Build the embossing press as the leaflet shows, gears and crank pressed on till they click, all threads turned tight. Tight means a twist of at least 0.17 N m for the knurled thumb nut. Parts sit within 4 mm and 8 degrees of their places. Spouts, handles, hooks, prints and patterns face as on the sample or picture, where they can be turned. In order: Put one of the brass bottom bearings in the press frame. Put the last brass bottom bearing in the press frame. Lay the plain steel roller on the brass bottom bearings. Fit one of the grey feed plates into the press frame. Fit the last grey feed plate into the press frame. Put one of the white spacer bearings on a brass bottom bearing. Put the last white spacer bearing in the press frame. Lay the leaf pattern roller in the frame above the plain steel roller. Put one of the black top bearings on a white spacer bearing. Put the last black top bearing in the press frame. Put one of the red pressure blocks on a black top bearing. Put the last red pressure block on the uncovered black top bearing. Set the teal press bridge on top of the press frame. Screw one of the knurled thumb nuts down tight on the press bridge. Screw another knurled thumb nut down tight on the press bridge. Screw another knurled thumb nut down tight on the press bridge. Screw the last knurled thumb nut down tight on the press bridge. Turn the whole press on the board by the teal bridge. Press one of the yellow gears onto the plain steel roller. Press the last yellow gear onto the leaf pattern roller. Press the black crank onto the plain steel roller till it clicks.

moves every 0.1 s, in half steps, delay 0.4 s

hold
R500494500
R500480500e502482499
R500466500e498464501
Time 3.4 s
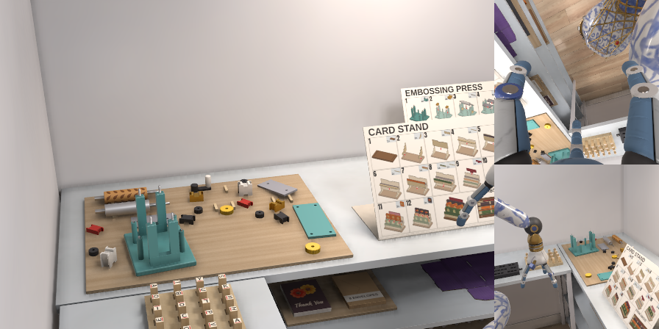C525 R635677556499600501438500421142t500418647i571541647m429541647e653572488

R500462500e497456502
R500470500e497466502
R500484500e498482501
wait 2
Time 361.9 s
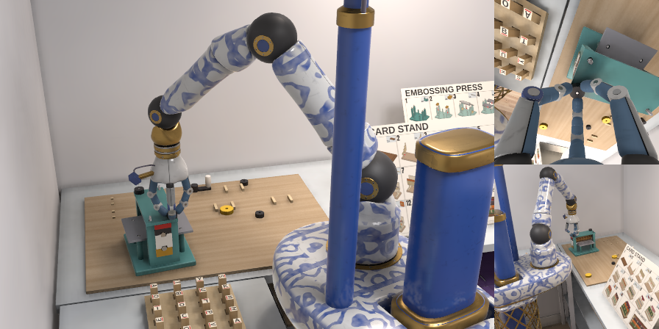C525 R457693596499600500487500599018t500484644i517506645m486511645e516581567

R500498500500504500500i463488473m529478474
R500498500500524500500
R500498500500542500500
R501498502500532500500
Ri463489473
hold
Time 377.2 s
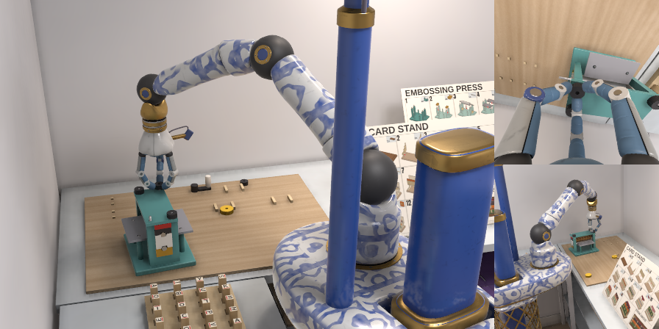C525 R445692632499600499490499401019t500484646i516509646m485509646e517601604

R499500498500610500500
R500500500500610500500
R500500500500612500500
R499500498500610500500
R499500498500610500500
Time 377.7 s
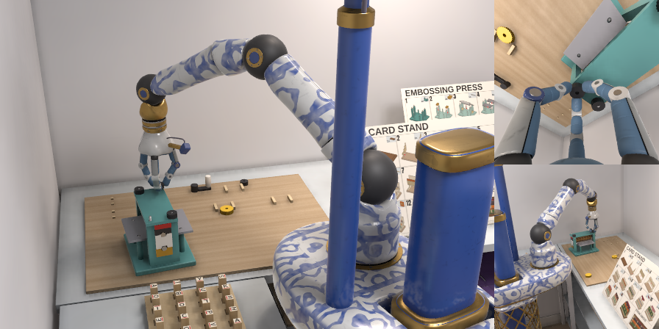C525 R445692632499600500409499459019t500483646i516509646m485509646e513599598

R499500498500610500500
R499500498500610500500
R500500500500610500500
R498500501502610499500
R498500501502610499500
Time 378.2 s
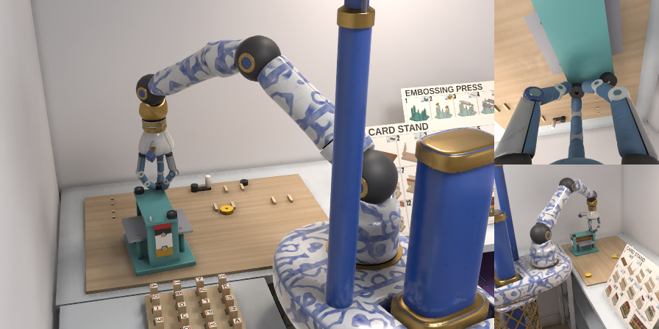C525 R445692632500600499419500559019t500483646i516508646m485508646e509599592

R498500501500610500500
R500500500500610500500
R498500501502610499500
R498500501502612499500
R498500501501610502500
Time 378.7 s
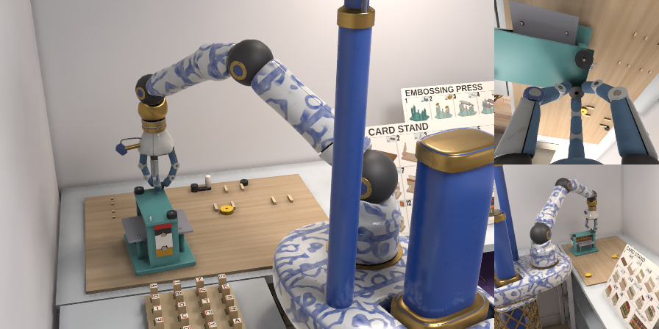C525 R445692632500600500511501599019t500483646i515509645m484508646e505599586

R500500500501610502500
R500500500502610499500
R498500501502610499500
R500500500500608500500e481514476
R500500500500596500500
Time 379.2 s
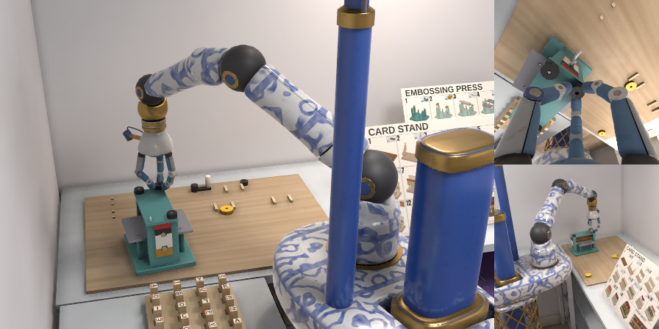C525 R445692632499600499592501540019t500483646i515509645m484508646e502601581

R500500500500578500500
R500500500500546500500
hold
Rt500508497i491494496m510494495
hold
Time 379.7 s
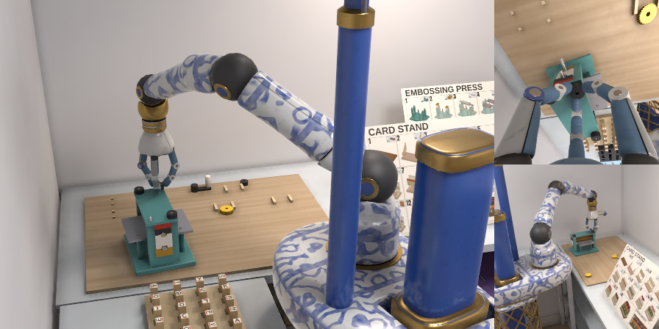C525 R445692633499600500583501444019t500483646i516509646m485509646e497603575

Rt500506497i493495497m508495496
R501500502500496500500t500502499i497498499m503498499
R501500502500488500500t500500499i500500499m499500500
R500500500500466500500t500499500i501501500m499501500
R500500500500442500500t500498500i502501500m499501500
R500500500500418500500t500498500m499501500
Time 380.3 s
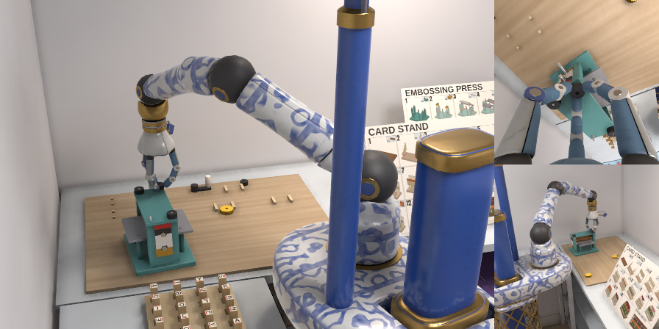C525 R445692633499600500570501428020t500483646i516509646m485509646e497604574

R500498500500400500500i502500500
R500498500500394500500i501500500
R500500500500392500500i499499500e511492512
R500500500500392500500t500499500m499501500
R502500499500392500500
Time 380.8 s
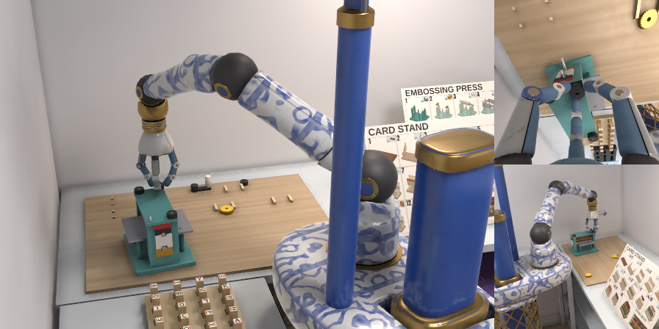C525 R445692633499600500593501464025t500481646i518511646m482510647e498603577

R502498499498392501500
R501498502498392501500i501501500
R501498502500392500500t500499500
R500500500500392500500
R499500498498390501500i501501500
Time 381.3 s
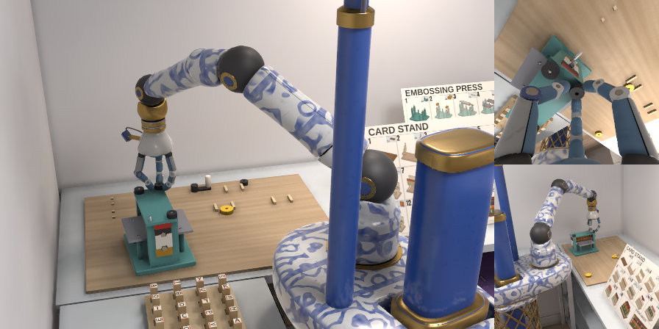C525 R445692632500600500579500561026t500479646i518510646m481511647e501600581

R500500500498390501500
R501500502500392500500
R500498500500392500500t500499500
R500498500500392500500
R503500501500392500500
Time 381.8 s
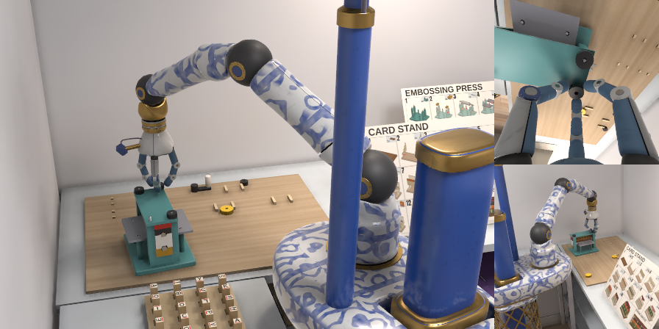C525 R445692632499600500487500599028t500478646i519511646m481511647e506599587

R502500499500392500500
R500498500500392500500
R500500500500390500500
R500500500500390500500
R500500500499392498500
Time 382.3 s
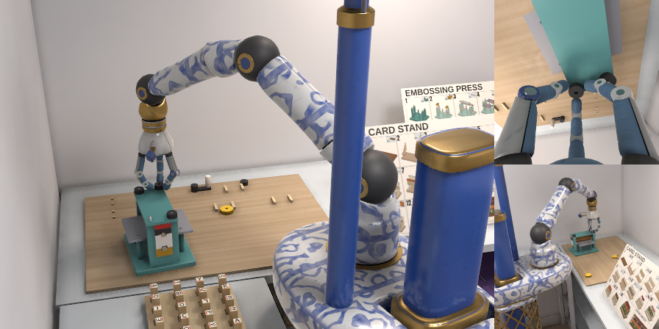C525 R445692632499600500408499540029t500477646i519511646m481511647e510598592

R500500500499392498500
R500500500498392501500
R500498500498392501500
R500498500500392500500
R500500500500392500500
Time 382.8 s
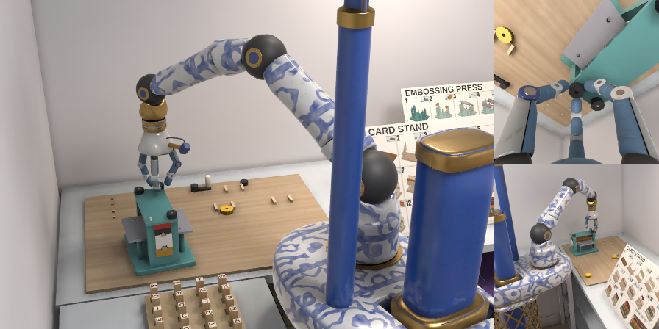C525 R445692632499600500419499441029t500477646i519511646m481511647e513599598

R502500499500390500500
R502500499500390500500
R500500500498392501500
R500500500498396501500
R500500500500416500500
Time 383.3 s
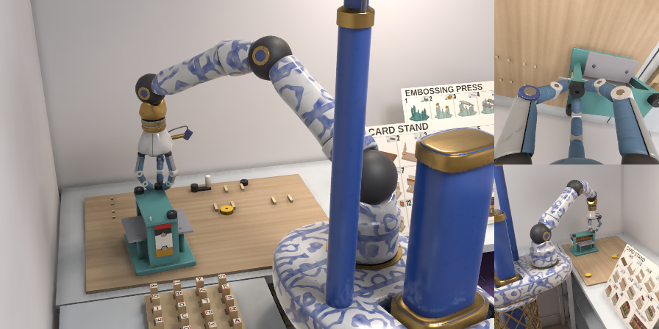C525 R445691632500600499509499400029t500477646i519511646m481511647e517602604

R502500499500436500500
R499500498500450500500e522532538
R501500502500472500500
hold
R499498498
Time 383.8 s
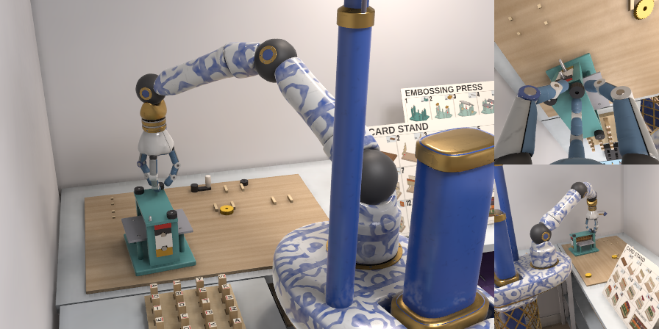C525 R445692632500600499587500450029t500477646i519511646m481511647e519605609

Re503506505
hold
hold
R502500499500502500500t500502500i498498500m504498499
R500500500500506500500t500504500i496498500m505497499
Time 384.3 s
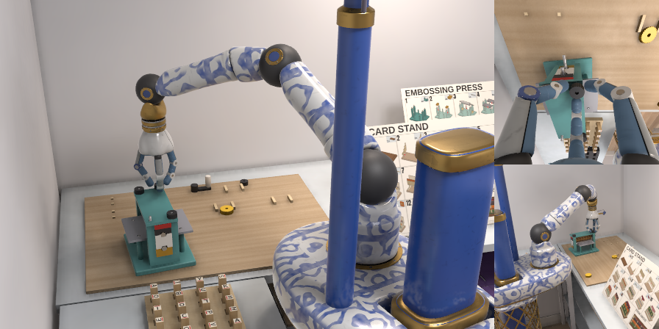C525 R445691632500600499596500472029t500477646i519511646m481511647e522609614

R500500500500510500500m505497500
R500500500500516500500t500504500i496498500m499500500
R500498500500538500500t500504500i501500500m499500500
R500500500500562500500t500501499i497499499m504497498
R500500500500586500500t500505497i491496496m511493495
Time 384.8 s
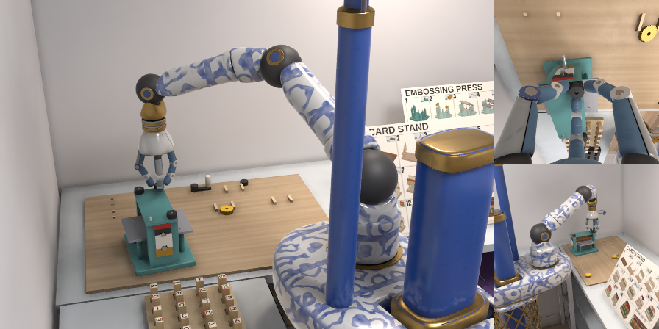C525 R445691632500600499595500470025t500479646i518510646m483510646e523610615

R502498499500606500500t500509495i484493492m516491492
R500498500500614500500t500511495i482491491m517489491
R500498500502616499500i483492491m516490491
R500498500502616499500
R500498500500616500500i483493491
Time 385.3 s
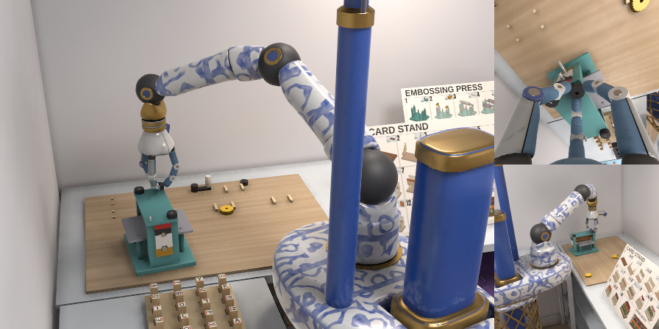C525 R445692632500600499572499430021t500482646i517509647m484510647e521607613

R500498500500616500500
R500498500502614499500
R500498500502614499500
R500498500500616500500
R500498500500616500500
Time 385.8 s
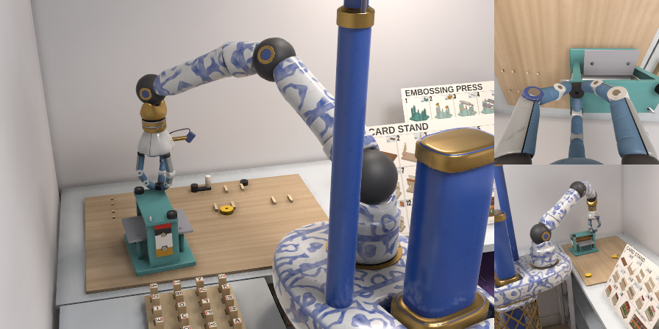C525 R445692632499600499470499405019t500483646i516508646m486509646e518603607

R500498500500616500500t500511495i482494491
R500498500500614500500
R500498500500614500500
R500498500502616499500
R500498500502616499500
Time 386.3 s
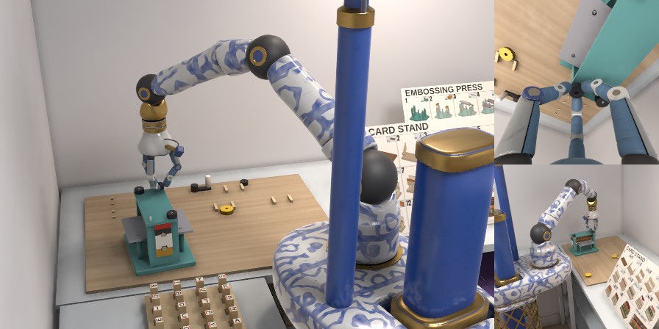C525 R445692632499600499402499483019t500482646i516508646m486509646e515600601

R500498500500616500500
R500498500500614500500
R500498500500614500500
R500498500502616499500
R500498500502616499500
